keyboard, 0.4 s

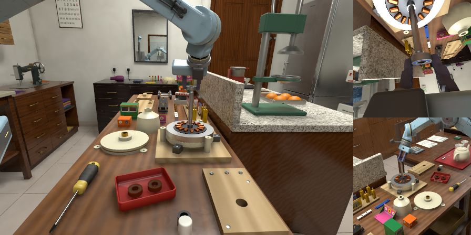R 68 87 621, 4 84 54, -100 -1 9, 33. Base. Camera 312, 1 31 95, 100 -2 0

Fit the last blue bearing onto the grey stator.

> d1 f11 w2 x33
